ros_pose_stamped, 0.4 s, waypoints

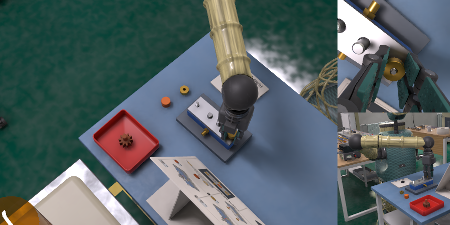R 667 79 81, 0 0 -100, -70 72 0, 24. Camera 999 560 1360, -13 -43 -89, -93 38 -4
pose: {position: {x: 0.6667, y: 0.0794, z: 0.0811}, orientation: {x: -0.375, y: 0.927, z: 0.000, w: 0.001}}
gripper: {position: 0.0237}

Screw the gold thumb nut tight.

pose: {position: {x: 0.6669, y: 0.0791, z: 0.0818}, orientation: {x: 0.042, y: 0.999, z: 0.002, w: -0.003}}
gripper: {position: 0.0122}
